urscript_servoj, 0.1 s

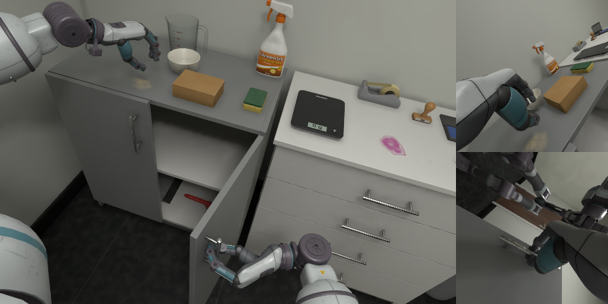R joints 94 10 -80 77 -35 93 -2, 508 250 734, -51 86 -5, -86 -51 2, 0, tips 22 55 151, 32 65 155, 7 61 151. L joints -44 61 91 107 81 -37 9, 526 809 968, 42 12 -90, -86 -26 -44, 30, tips 21 -33 153, 30 -84 155, 5 -83 155. Torso joints 264. Camera 320 -38 1450, 38 58 -72, 88 -46 10
servoj([1.6349, 0.1827, -1.3902, 1.3431, -0.6035, 1.6218, -0.0274]) # right
rq_move(255) # right
set_thumb([0.022, 0.055, 0.151]) # right
set_index([0.032, 0.065, 0.155]) # right
set_middle([0.007, 0.061, 0.151]) # right
servoj([-0.7638, 1.0726, 1.5847, 1.8687, 1.4117, -0.6460, 0.1517]) # left
rq_move(191) # left
set_thumb([0.021, -0.033, 0.153]) # left
set_index([0.030, -0.084, 0.155]) # left
set_middle([0.005, -0.083, 0.155]) # left
set_torso([0.264])

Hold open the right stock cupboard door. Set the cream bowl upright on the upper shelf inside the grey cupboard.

servoj([1.6354, 0.1768, -1.3902, 1.3316, -0.6055, 1.6279, -0.0354]) # right
set_thumb([0.026, 0.079, 0.139]) # right
set_index([0.028, 0.042, 0.144]) # right
set_middle([0.007, 0.057, 0.149]) # right
servoj([-0.7628, 1.1748, 1.5598, 1.7253, 1.4473, -0.6156, 0.0850]) # left
set_thumb([0.021, -0.032, 0.153]) # left
set_index([0.030, -0.083, 0.155]) # left
set_middle([0.005, -0.083, 0.154]) # left
